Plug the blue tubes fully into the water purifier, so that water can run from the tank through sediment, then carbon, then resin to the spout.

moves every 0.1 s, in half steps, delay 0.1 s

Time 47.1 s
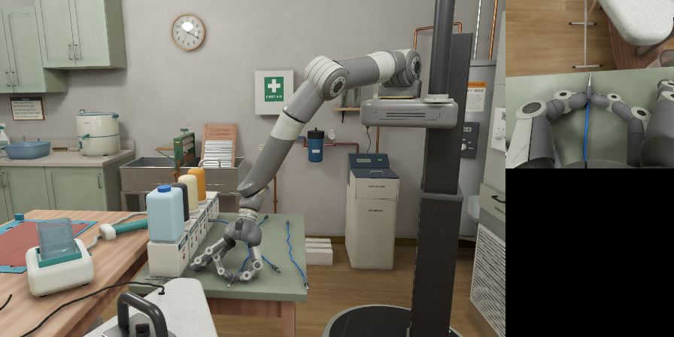C512 R481636498476581446404490527006t500483658i530617663m500512660r470623659e549497523

R508464510492506502500
R514446523486516503500e492444505
R519446531482524506500t500504498i500497502m500493497r500498501
R522460537484528507500t500505498m500493496r500498502
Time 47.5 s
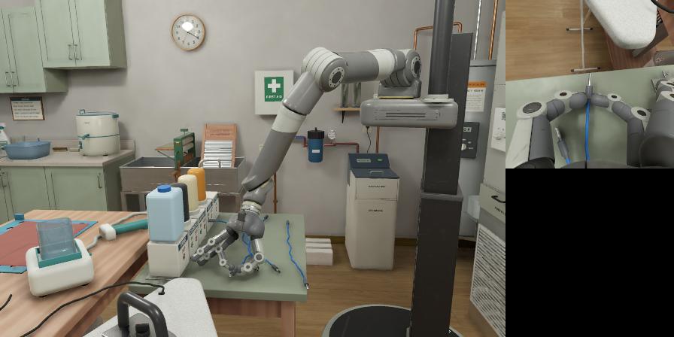C512 R483627501470576443407490536006t500483658i530616664m500512660r470617664e548486524

R521472539485530509500i500497502m500492496r500497502e495474508
R520478540485532509500t500506497i500497502m500491495r500497502e496486507
R520484540486532510500m500490495r500501499
R517488541489532510500t500507497i500497502m500489494r500505496
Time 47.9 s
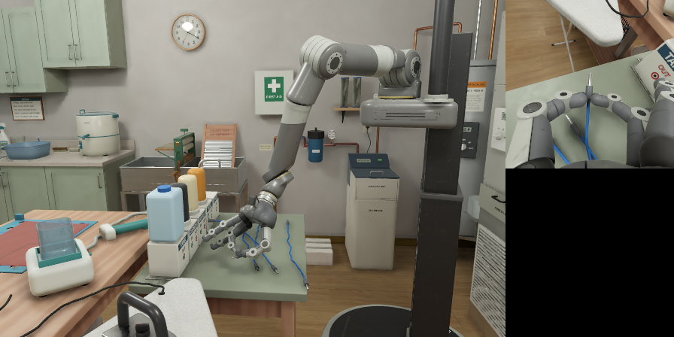C512 R487622508453568443417489555006t500483658i530613666m500512661r470612668e547482525

R512492541490534508500t500507496i500497502m500488493r500507495
R509492539493534507500t500508496i500497502m500487493r500504497e498502503
R506494539496534507500i500496502m500486492e502504497
R503496537497536505500t500509495r500500499e503502495
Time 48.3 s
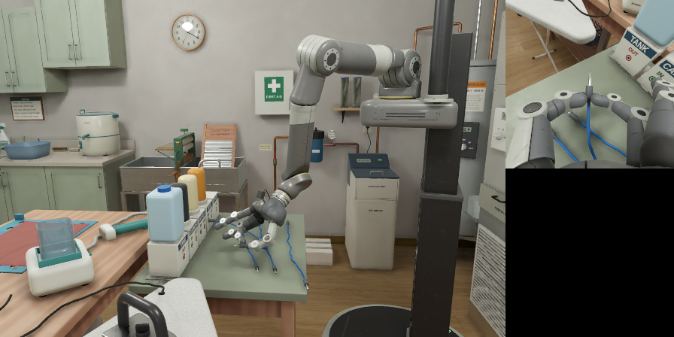C512 R489619518436561453435489575005t500483658i530610668m500512661r470614666e545481527

R496500537500536504500i500496502m500485491r500498501
R494502536502536501500i500495503r500495504
R492502535501536498500t500510494i500494504m500484490r500492505
R489502536501536498500i500493504m500483489r500492505
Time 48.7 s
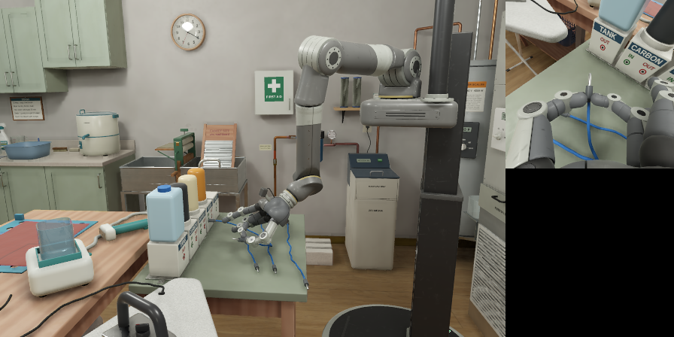C512 R489619528423559475461488592005t500483658i530604671m500512661r470613667e546481526

R486504534502536497500i500494503m500484490r500497502e510494487
R482506533503536495500t500511494i500495502m500482489e511494486
R477506533501536494500t500512493m500481488e508496491
R472510534500534493500m500480487e507496493
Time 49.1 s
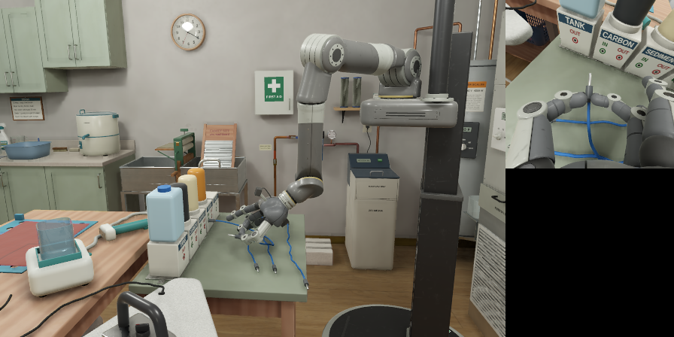C512 R486620535421561495484488598005t500483658i530598675m500512661r470604673e548480524

R460514534501534491500t500513493m500479487e500504500
R448520534502534489500t500513492m500479486e494510506
R444524529500526488500t500514492m500478486e487520513
R445526520500516488500m500477484e485524517
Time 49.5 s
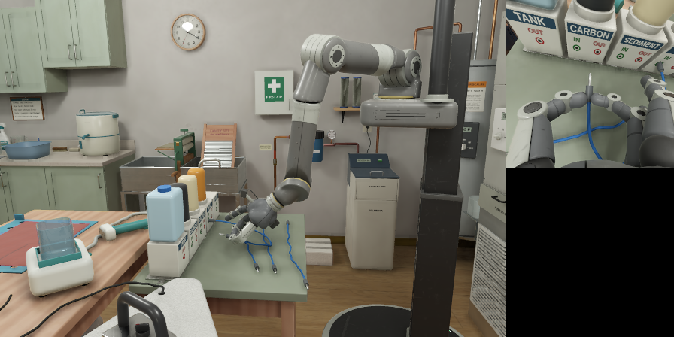C512 R477623543426566515510488599005t500484658i530596675m500512661r470606672e547481525

R462518512500508493500e492518509
R485504502i500498501
Rm500478485r500502499
Rt500510494i500497502m500483489r500501499
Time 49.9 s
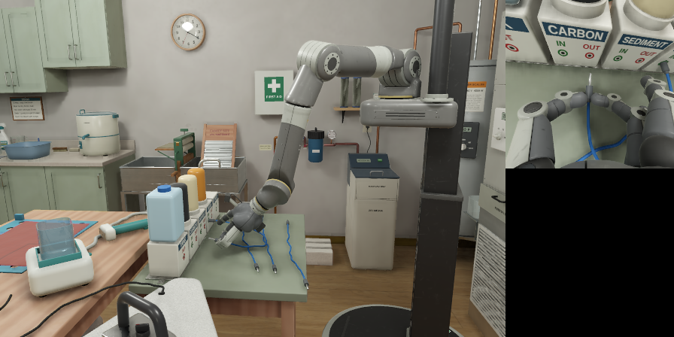C512 R469627546431570521517488598005t500484658i530596675m500512661r470606672e545485527

Rt500507496i500497502m500488493
R494500501i500498501
R486500503r500497501
R479502503500498500500i500501499r500496502
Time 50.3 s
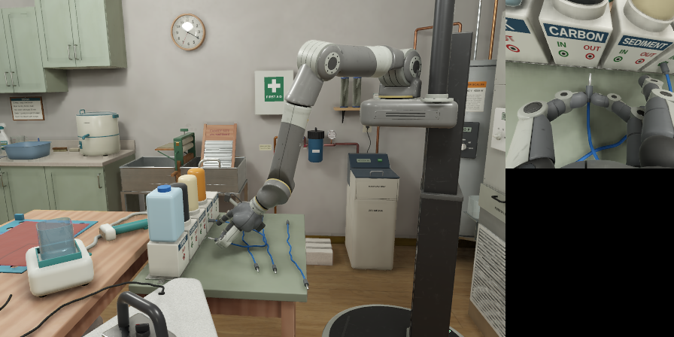C512 R468627546431570521517488598005t500484658i530593677m500512661r470607671e545485527

R476502504r500495503
R478500505r500494503
R479498503
R482500503
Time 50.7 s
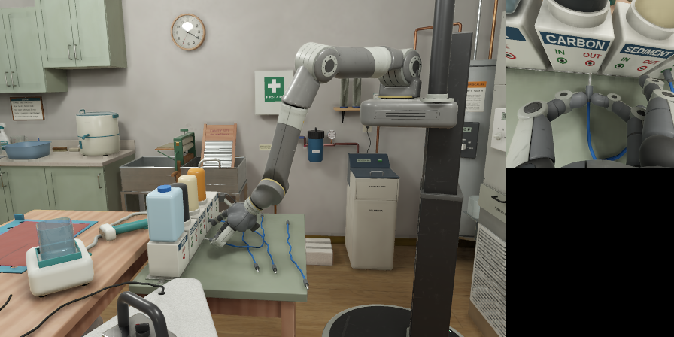C512 R463627547431570520516488598005t500484658i530594676m500512661r470600674e544486529

R485502502r500498501
R487502501r500498501
R490504501
R493504500
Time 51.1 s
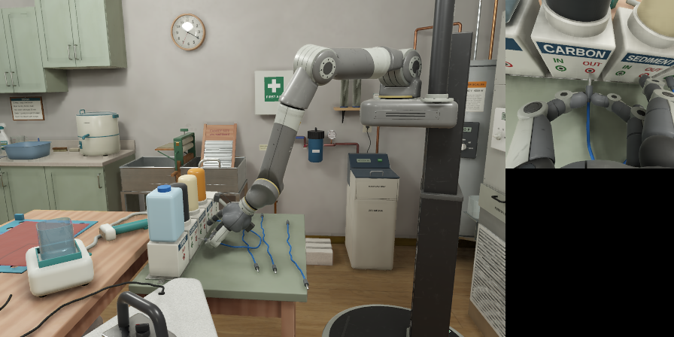C512 R460628548431570520516488598005t500484658i530594676m500512661r470597676e543487530

R493502500
R494496501496500495500
R496490502491504488500
R495486504489506484500m500486492r500499500
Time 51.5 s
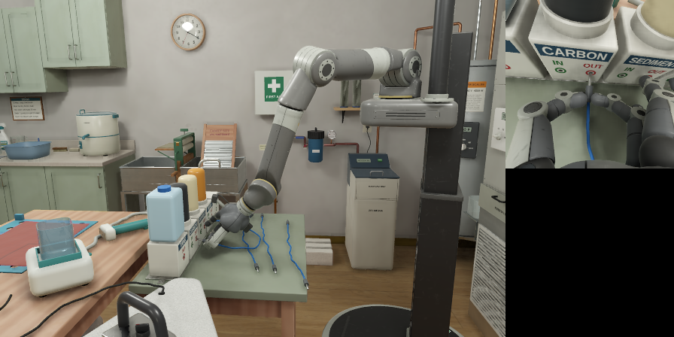C512 R458628547432571519516488598005t500484658i530594676m500512661r470596676e542488531

R494486501487506483500m500488493
R493490503490506486500t500508495m500485491r500499500
R490494505493504493500t500510494m500483489
R491498504495502497500t500509495m500485491r500499500
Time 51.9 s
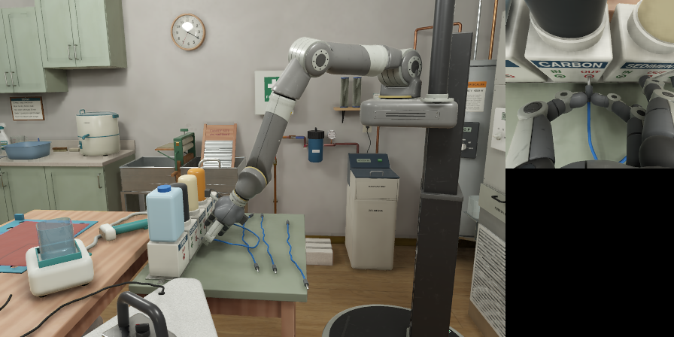C512 R457626548441580516519495598005t500484658i530594676m500512661r470595676e540481536

R493498503498502499500t500510494m500483489
Rt500511493m500481488
Rt500512492m500479486
R500500500500500500500t500514491m500477484
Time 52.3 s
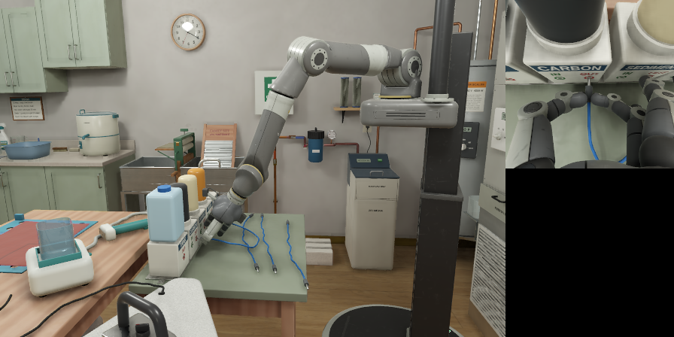C512 R457626548443581515520497598005t500484658i530594676m500512661r470594676e539481537

hold
hold
hold
hold
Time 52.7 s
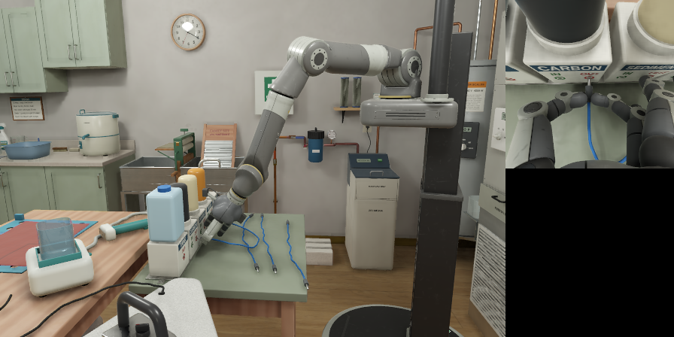C512 R457626548443581515520497598005t500484658i530594676m500512661r470594676e539481537

R498500503t500507496m500488493
R497500505t500501500m500499500
R494500506t500498500m500501500
Rt500497500m500503500
Rt500495500m500504500
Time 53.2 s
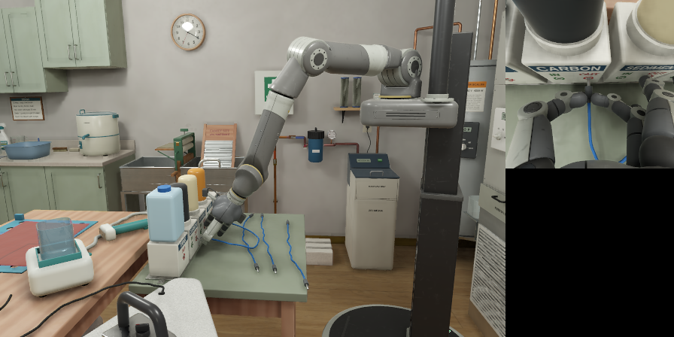C512 R456626548443581515520497598006t500483659i530594676m500512661r470594676e539481537

Rt500493500i500507497m500508500r500509496
Rt500496499i500520489m500506499r500519490
R502500501i500518490r500520489
Ri500520487r500518488
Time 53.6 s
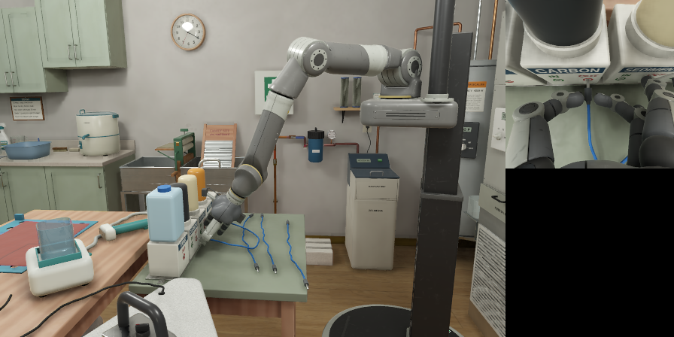C512 R456626548443581515520496598019t500477658i530605671m500519661r470606671e539481537

Ri500514490r500513490
R503500499502500508500i500511491r500510492
R504502500503498521500
R507506500504494528500i500502498r500503497
